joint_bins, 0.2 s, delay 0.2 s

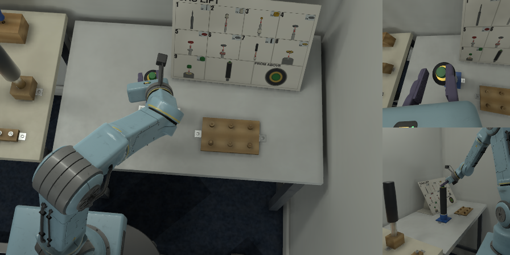R joints 47 13 12 124 79 43 44, 520 -183 270, 80 20 -56, 25 -97 0, 36. Torso joints 411. Camera -12 -324 1415, 32 3 -95, 8 -100 0

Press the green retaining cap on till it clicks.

134 120 124 130 113 138 135 126 128
